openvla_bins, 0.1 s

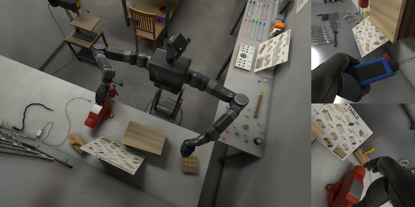R -364 -38 1165, -15 33 93, -41 83 -37, 96, tips 15 -12 123, 21 105 124, 4 106 125, -13 107 121, -28 104 102. L 190 330 1020, -30 94 16, 94 32 -12, 9, tips 15 -32 123, 21 -64 125, 5 -48 123, -13 -55 121, -28 -56 109. Base. Camera 1380, -1 -41 -91

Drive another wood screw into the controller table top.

128 128 128 128 128 128 254 128 128 128 128 128 128 128 128 128 128 128 128 128 128 128 140 141 130 128 124 119 0 128 128 128 128 128 128 128 128 128 128 128 128 128 128 128 128 128 128
